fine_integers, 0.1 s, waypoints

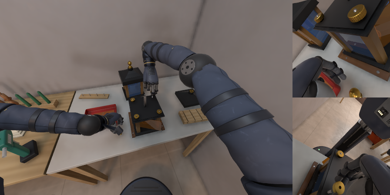R 561 -39 215, 0 1 -100, -99 -12 0, 20, tips 15 28 124, 23 62 125, 6 64 125, -10 41 61, -22 40 55. L 410 160 78, 0 0 -100, -97 26 0, 40, tips 15 -20 124, 24 -74 126, 6 -74 125, -10 -40 66, -22 -39 59. Base. Head 0 45. Camera 132 0 590, 71 0 -70, 0 -100 0
56113,-3879,21547,-23456,20855,73,1992,1471,2823,12427,2337,6249,12546,600,6383,12548,-1000,4094,6070,-2162,3967,5506,41005,16039,7758,-19092,24941,23,3953,1485,-1959,12443,2367,-7411,12567,639,-7414,12502,-1002,-4005,6630,-2174,-3935,5935,0,0,0,9,7820

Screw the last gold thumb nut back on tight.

56113,-3879,20547,-23461,20865,64,417,1571,4123,12127,2237,5649,12446,600,5783,12348,-1000,4194,5870,-2062,4067,5306,40962,15974,7699,-18956,25061,-20,3956,1457,-1943,12443,2365,-7415,12565,638,-7419,12498,-1003,-4004,6636,-2155,-3944,5937,-3,-1,3,82,7930
